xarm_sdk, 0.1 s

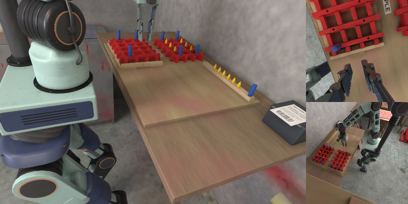R 349 243 1023, 0 -1 -100, 100 0 0, 26. Base. Camera 64 -506 1273, 35 73 -59, 93 -36 10
arm.set_servo_cartesian([349.5, 243.0, 1022.7, 179.7, 0.3, 89.8])
arm.set_gripper_position(159)
base.move(0.0, 0.0, 0.0)

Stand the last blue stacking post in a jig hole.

arm.set_servo_cartesian([386.1, 206.1, 1016.6, 179.6, 0.5, 89.8])
base.move(0.0, 0.1, 0.0)
